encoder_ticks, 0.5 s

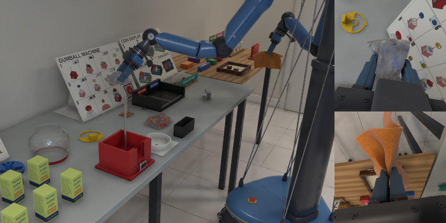R joints 11 4 111 14 -100 -42, 504 -246 947, 28 20 -94, -57 82 0, 8. L joints 60 25 78 -17 -66 27, 350 793 968, 7 65 -76, 100 -9 1, 48. Torso joints 752. Base. Camera -1174 1436 1508, 79 -47 -39, -49 -87 4
2175,2097,3306,2211,908,1574,8,2728,2333,2930,1854,1298,2359,48,752,0,0,2048

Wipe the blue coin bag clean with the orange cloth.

2176,2097,3305,2212,908,1573,4,2727,2332,2933,1853,1297,2359,42,753,0,1,2048
